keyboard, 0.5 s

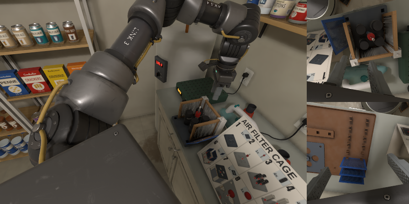R 467 346 -226, 0 100 0, -59 0 81, 110. L 264 393 471, 0 100 0, 18 0 98, 40. Base. Head 54 43. Camera 1585, 0 68 73, 100 0 0

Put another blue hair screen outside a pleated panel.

B 0 0 -1.7
